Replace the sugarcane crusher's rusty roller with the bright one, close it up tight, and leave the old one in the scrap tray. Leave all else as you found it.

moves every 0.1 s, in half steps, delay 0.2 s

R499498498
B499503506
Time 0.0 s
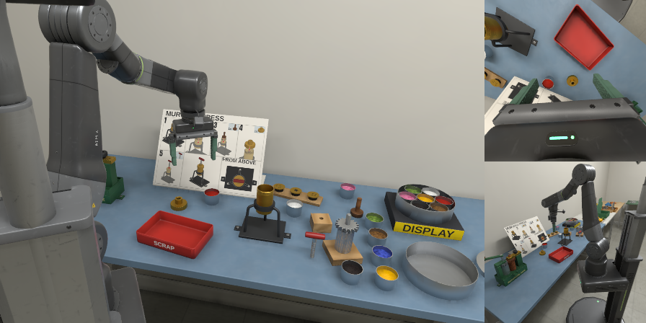C526 R468623494500600500407500462110e426520425

B495509521
B490517538
B487522549
B487522550
B489518541
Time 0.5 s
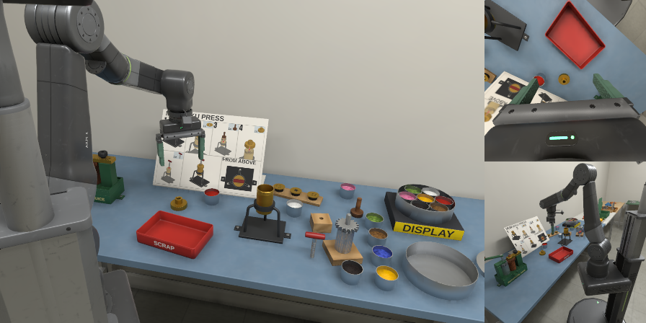C526 R452623493500600500412500453110e417520420

B494510523
hold
hold
hold
hold
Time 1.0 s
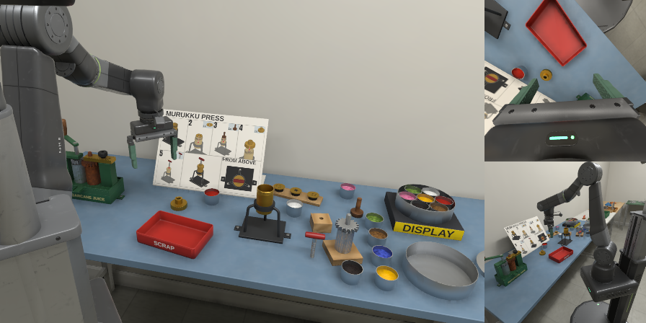C526 R440623490500600500416500446110e411520415

hold
R493498504500510500496
R485498510500524500485
R471498521500544500500
R460498530500564500472
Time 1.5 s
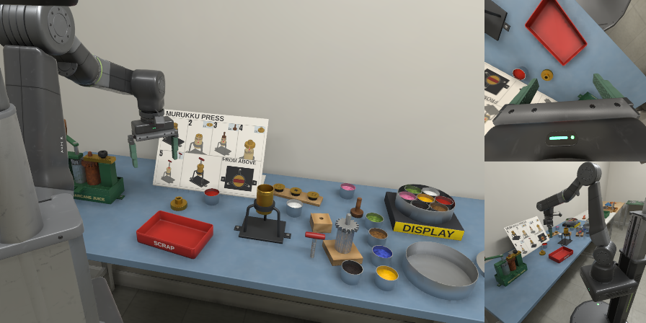C526 R439623492500600500411500454110e410521416

R451500538500580500500
R446498542500588500486
R445498543500592500500
R445498543500592500486
R445496543502592499500
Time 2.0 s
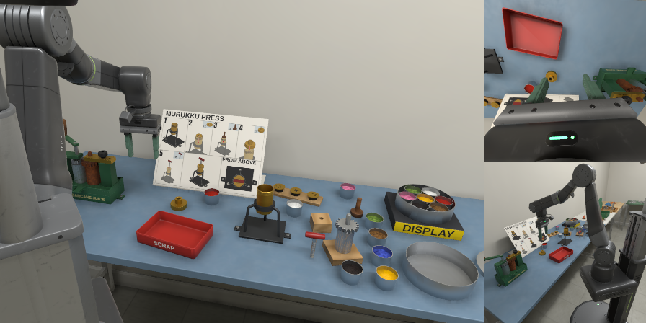C526 R426623502500600499403500525068e407523422

R445496543502594499492
R445496543501594502500
R446498545501592502500
R446498545501592502500
R446498542500592500500
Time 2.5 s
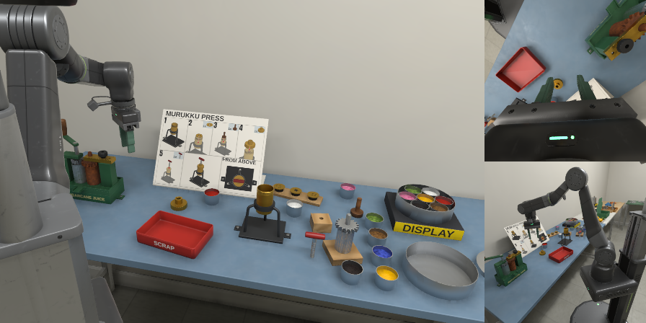C526 R411623515500600500457501590046e401526431

R446496542500592500500
R446496542503592500500
R448498541503590500500
R451498538500584500500
R457496533500574500500
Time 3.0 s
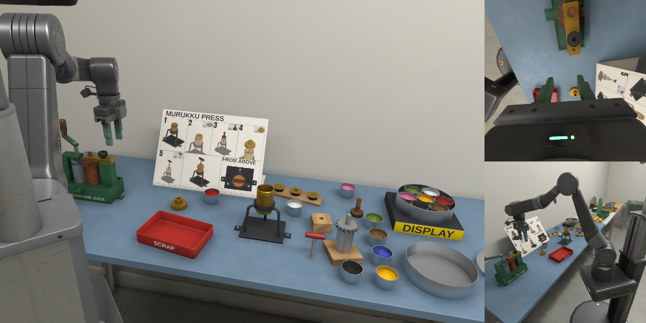C526 R396622527500600500540500591046e395532440

R463496528501562502500
R471496521501550502500
R477498516500540500500
R482498513502532499500
R486498509502524499500
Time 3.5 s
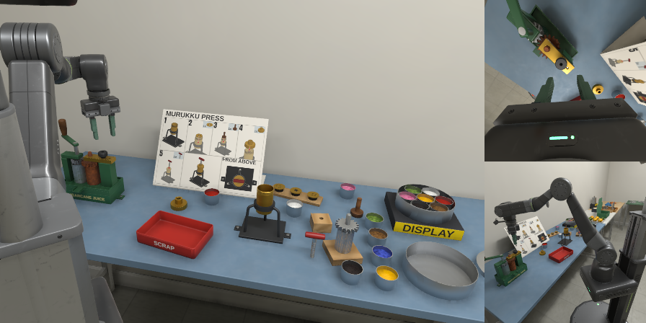C526 R387622534500600499582500557046e391536446

R491498505500516500500
R494498502501510502500
R496498501501506502500
R497498500
hold
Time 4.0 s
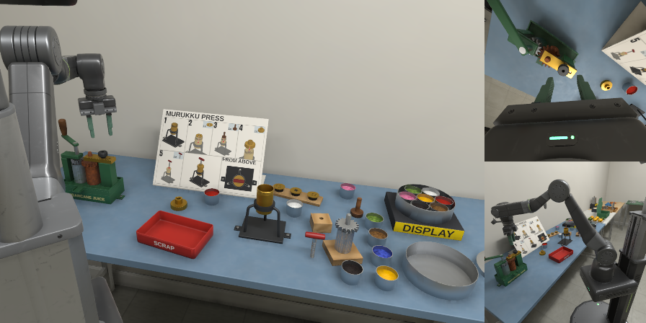C526 R385622536500600500590500544046e390537447

hold
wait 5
R501496494
hold
hold
hold
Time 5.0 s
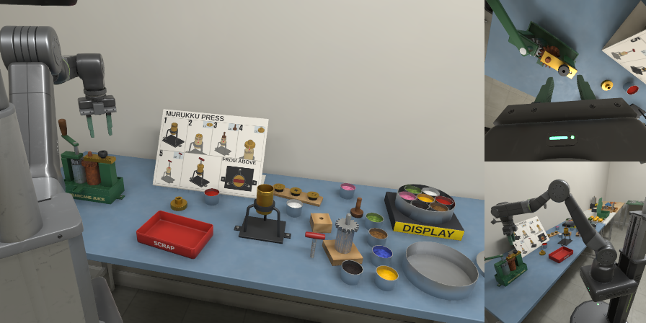C526 R385622536500600500590500544046e390537447

R499508496
R496522493500500500496
R497540490
R497554490
R498562491
R499560496
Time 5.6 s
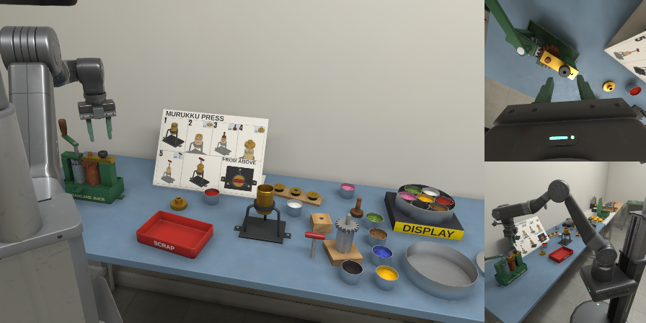C526 R384627535500600500590500544046e389538448

R500544497
R500526497
R500512497
hold
hold
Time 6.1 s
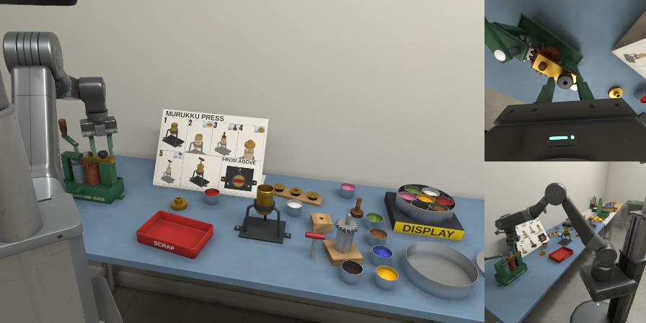C526 R384641535500600500590500544042e388541451

R500496497502500499476
hold
R497498497500500500500
hold
hold
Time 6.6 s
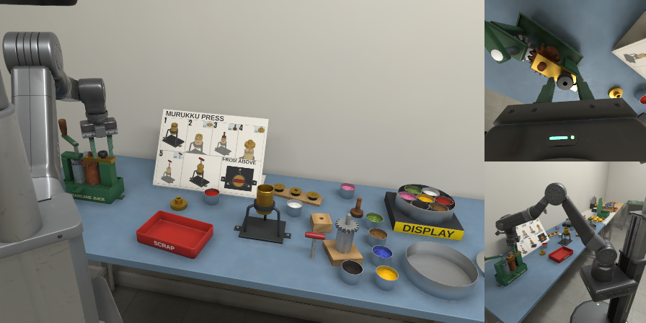C526 R384641535500600500590500544041e388541451

hold
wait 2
R499498498500454500500
R499498498500408500500
R497498497500390500500
R497498497500388500500
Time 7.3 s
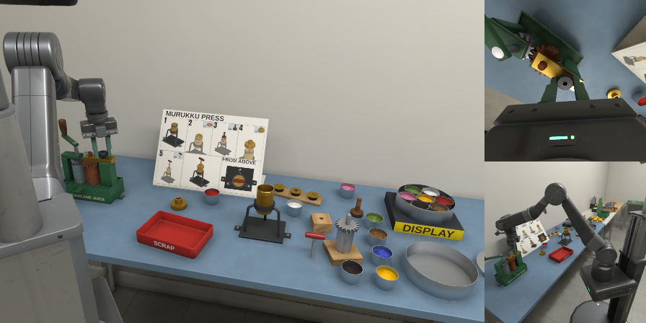C526 R384641535500600500578500563030e388541451

R497498497500386500500
R496496495500386500500
R496496495500388500500
R496496493500388500500
R496496493500386500500
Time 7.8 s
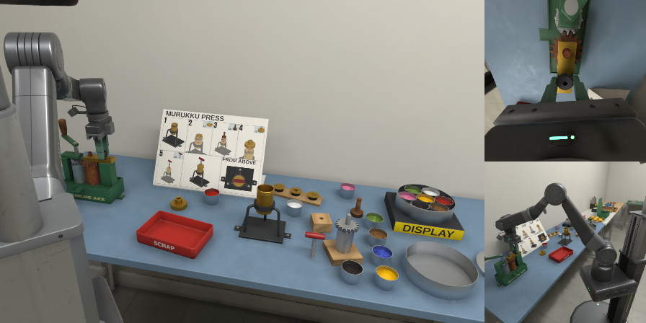C526 R384641535500600500485500599030e388541451

R496496493500386500500
R498496491500388500500
R498496491499388498500
R498496491499386498500
R499496490497386500500
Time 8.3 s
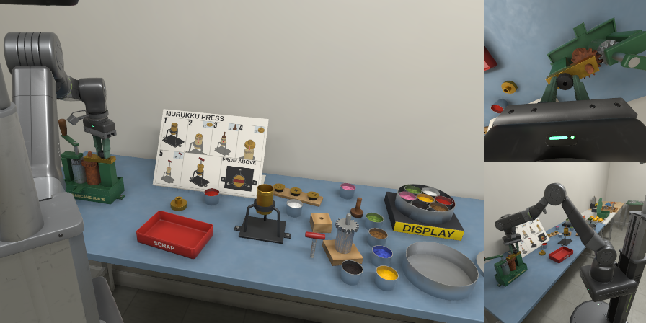C526 R384641536500600501407500536030e388541451

R499494490497388500500
R499494490499388498500
R501494489499386498500
R502494490499386498500
R501494492499388498500
